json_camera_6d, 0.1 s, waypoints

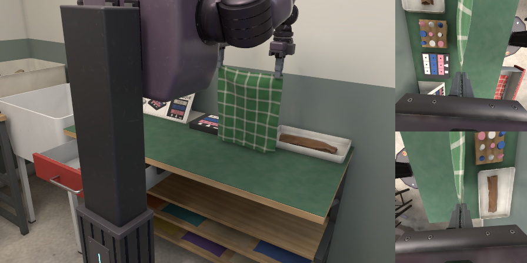R 294 -207 1169, -2 92 38, 56 -31 77, 2. L 88 -270 1294, -2 93 38, -56 30 -77, 2. Base. Camera 1404, 2 -92 -38
{"right": {"position": [0.294, -0.207, 1.169], "rotation": [-0.830, -0.231, 0.508, 0.557, -0.306, 0.772], "gripper": 0.002}, "left": {"position": [0.088, -0.270, 1.294], "rotation": [0.826, 0.230, -0.514, -0.563, 0.300, -0.770], "gripper": 0.002}, "base": [0.000, 0.000, 0.000]}

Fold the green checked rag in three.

{"right": {"position": [0.298, -0.199, 1.181], "rotation": [-0.811, -0.243, 0.532, 0.584, -0.298, 0.755], "gripper": 0.000}, "left": {"position": [0.092, -0.261, 1.305], "rotation": [0.808, 0.239, -0.538, -0.589, 0.297, -0.752], "gripper": 0.000}, "base": [0.000, 0.000, 0.000]}
